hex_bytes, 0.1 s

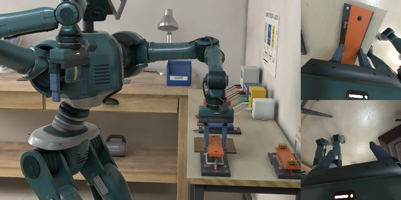R -207 266 1300, 0 100 0, -50 0 -87, 110. L 216 486 1577, 1 100 0, -100 1 7, 44. Base. Camera 1362, 0 21 98, 100 -1 0

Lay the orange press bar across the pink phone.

8008008008008008000007FA7FF82F80080080FAF6800800800
